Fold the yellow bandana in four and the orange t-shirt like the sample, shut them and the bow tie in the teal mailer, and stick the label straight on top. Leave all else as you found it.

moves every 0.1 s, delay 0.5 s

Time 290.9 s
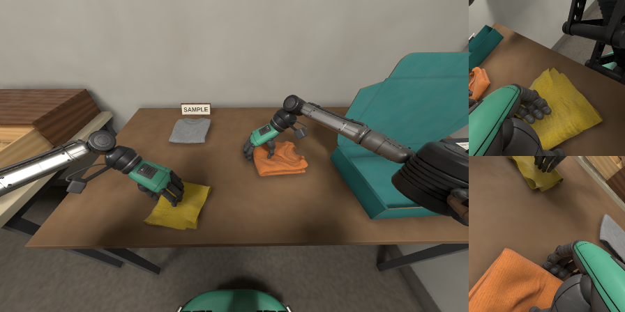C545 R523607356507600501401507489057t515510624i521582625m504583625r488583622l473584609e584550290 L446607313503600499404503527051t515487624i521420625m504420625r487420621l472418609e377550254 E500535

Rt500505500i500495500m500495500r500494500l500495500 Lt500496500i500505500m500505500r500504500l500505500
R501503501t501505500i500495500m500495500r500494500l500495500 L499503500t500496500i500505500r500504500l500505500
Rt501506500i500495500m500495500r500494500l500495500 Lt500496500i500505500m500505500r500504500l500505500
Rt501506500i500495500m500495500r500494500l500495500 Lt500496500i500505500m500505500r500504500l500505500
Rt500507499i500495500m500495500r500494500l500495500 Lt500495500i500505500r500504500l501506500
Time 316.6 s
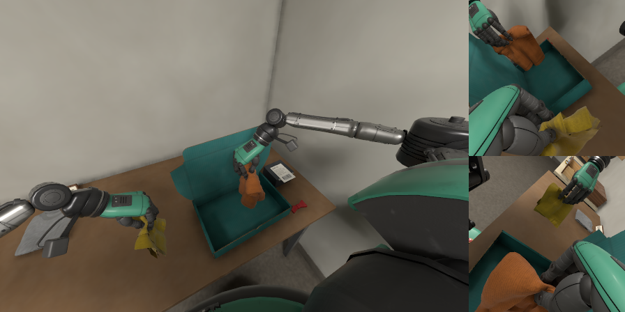C541 R509605345499600500409499458001t515531625i521547625m502548626r488547621l472549609e594543309 L435611304499600500409499458000t514458624i524446626m502447626r487453622l473451610e376557220 E474541

hold
hold
hold
hold
hold
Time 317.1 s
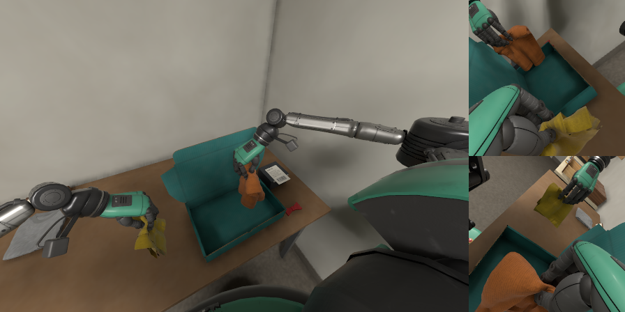C541 R509605345499600500409499458001t515531625i521547625m502548626r488547621l472549609e596543310 L435611304500600500409499458000t514458624i524446626m502447626r487453622l473451610e378557220 E474541

hold
hold
hold
hold
hold
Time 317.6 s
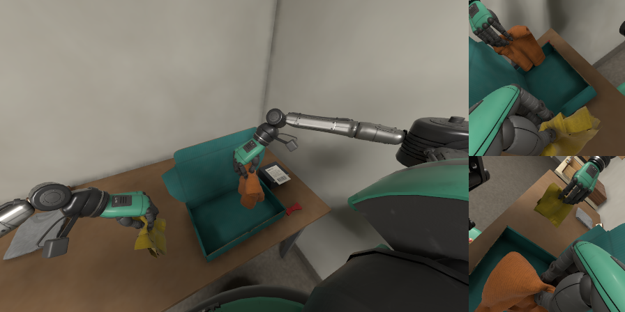C541 R509604345499600500409499457001t515531625i521547625m502548626r488547621l472549609e596543310 L436611304500600500409500458000t514458624i524446626m502447626r487453622l473451610e378557221 E474541

hold
hold
hold
hold
hold
hold
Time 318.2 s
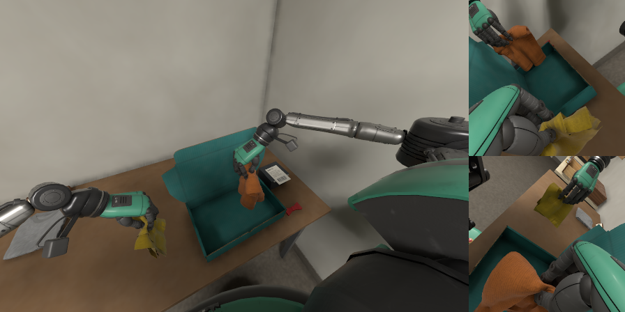C541 R509604345499600500409499457001t515531625i521547625m502548626r488547621l472549609e596543310 L436611304500600500409500458000t514458624i524446626m502447626r487453622l473451610e378557221 E474541

hold
hold
hold
hold
hold
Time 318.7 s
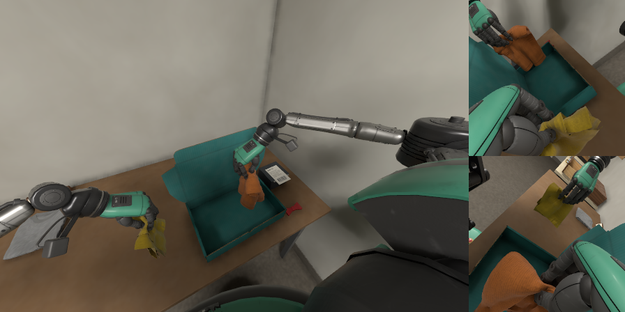C541 R509604345499600500409499457001t515531625i521547625m502548626r488547621l472549609e596543310 L436611304500600500409500458000t514458624i524446626m502447626r487453622l473451610e378557221 E474541

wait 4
R502501501
R503502503
R505503504
R505503504500499500500
R506503504
R506504505500499500500
R507505505
R506505505500499500500
R506506505
R506507505500499499500
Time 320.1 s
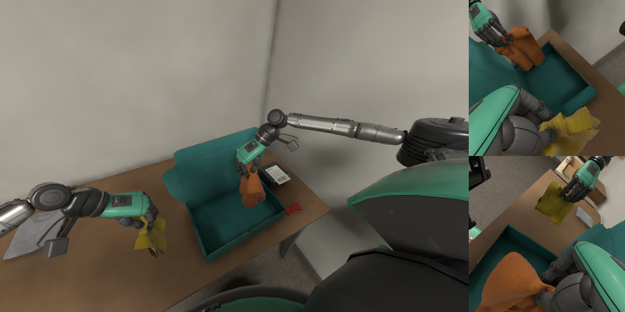C541 R511606346499600500410499457001t515531625i521547625m502548626r488547621l472549609e596543310 L436611304500600500409500458000t514458624i524446626m502447626r487453622l473451610e378557221 E474541

R507508505500499499500
R506508505
R506508504500499500500
R505509503501498500500
R505511504
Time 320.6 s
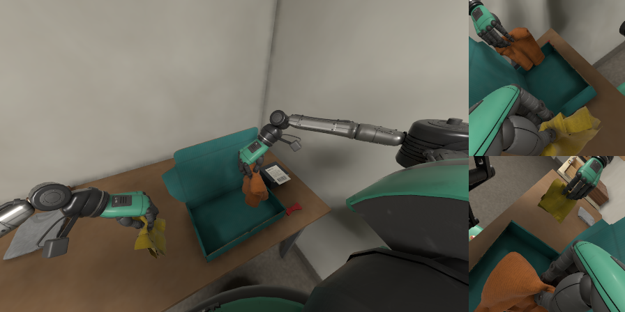C541 R514608349499600500410499456001t515531625i521547625m502548626r488547621l472549609e596544310 L436611304500600500409500458000t514458624i524446626m502447626r487453622l473451610e378557221 E474541

R505512504500499500500
R505513503
R505514503500499500500
R504514503
R504514503500499500500
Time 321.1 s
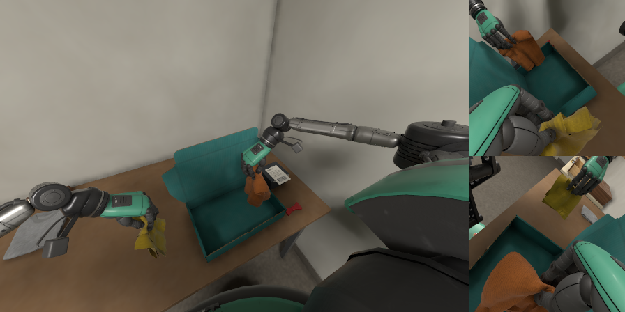C541 R517613351500600500411500454001t515531625i521547625m502548626r488547621l472549609e595545310 L436611304500600500409500458000t514458624i524446626m502447626r487453622l473451610e378557221 E474541

R502514501500498500500
R501514500501498499500
R497513498
R494512497501500498500
R491511496501499498500
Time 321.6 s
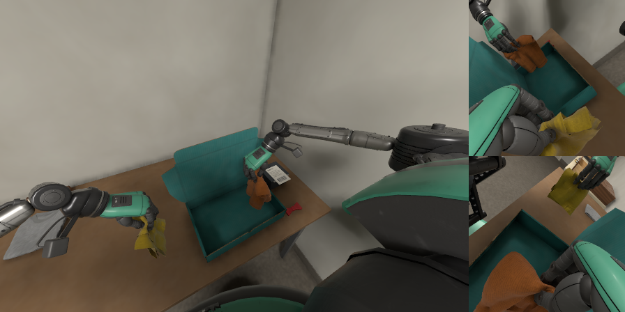C541 R519620353500600500412500452001t515531625i521547625m502548626r488547621l472549609e594548311 L436611304500600500409500458000t514458624i524446626m502447626r487453622l473451610e378557221 E474541

R490511495
R489510494501499499500
R490510494502500498500
R489509494502500498500
R489509493502500498500e494501504
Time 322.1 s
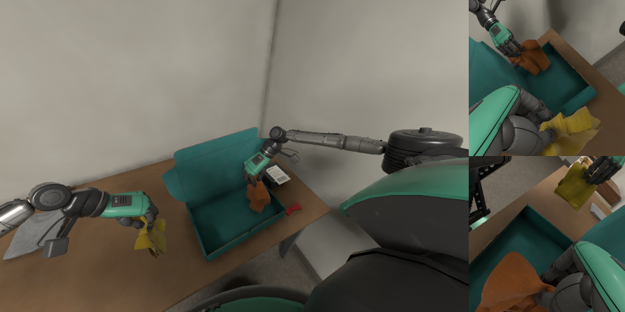C541 R519627353501600500413501450001t515531625i521547625m502548626r488547621l472549609e592550312 L436611304500600500409500458000t514458624i524446626m502447626r487453622l473451610e378557221 E474541

R489508494501500498500e493500505
R489507494501500498500
R489507494501500498500
R489507494502500498500
R490508495502500498500
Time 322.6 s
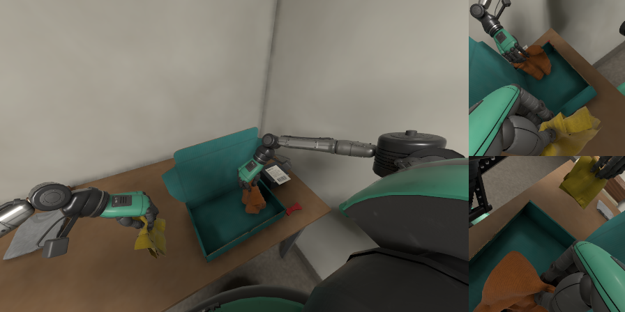C541 R514632350504600503414505449001t515531625i521547625m502548626r488547621l472549609e589553313 L436611304500600500409500458000t514458624i524446626m502447626r487453622l473451610e378557221 E474541

R490508495501500498500
R492508495501500498500
R492508495501500498500
R492507495
R492507496501500499500
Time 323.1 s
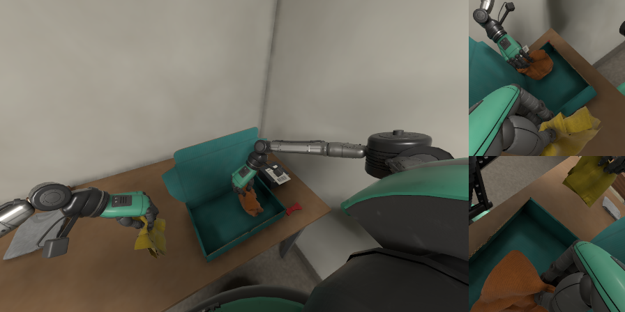C541 R508636347508600505414509449001t515531625i521547625m502548626r488547621l472549609e586554315 L436611304500600500409500458000t514458624i524446626m502447626r487453622l473451610e378557221 E474541

R492507496501500499500
R493507496501500498500
R494506497
R494505497501500499500
R495505497
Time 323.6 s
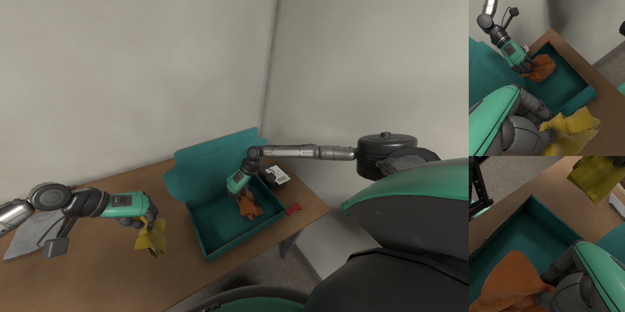C541 R504640345511599506415513450001t515531625i521547625m502548626r488547621l472549609e582556316 L436611304500600500409500458000t514458624i524446626m502447626r487453622l473451610e378557221 E474541

R495505497501500499500
R496504497
R497503498
R498502499
hold
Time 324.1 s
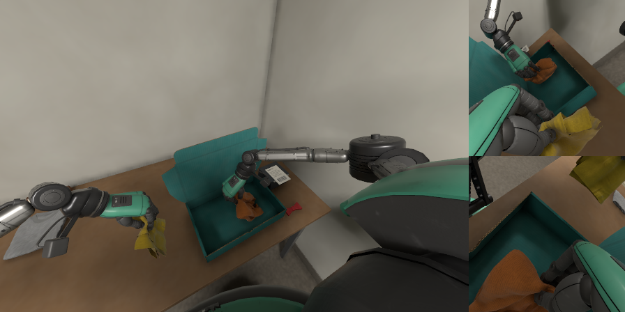C541 R501644343513599508415515450001t515531625i521547625m502548626r488547621l472549609e579558318 L436611304500600500409500458000t514458624i524446626m502447626r487453622l473451610e378557221 E474541

hold
hold
hold
R499501499500500499500
R497503498
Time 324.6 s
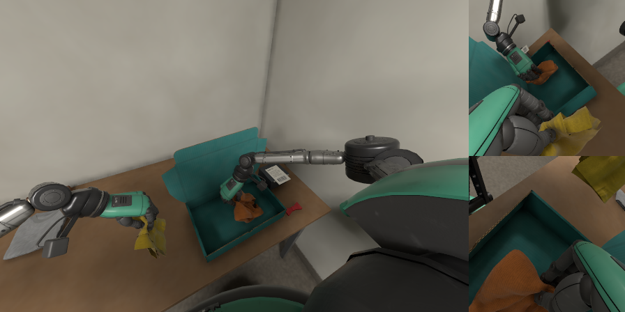C541 R499646342514599509415517450001t515531625i521547625m502548626r488547621l472549609e578559318 L436611304500600500409500458000t514458624i524446626m502447626r487453622l473451610e378557221 E474541

R495505497501500499500
R495506496501500499500
R494507496501500499500
R493508496501500499500
R493509495501500498500
R492509495
R492509495501500498500
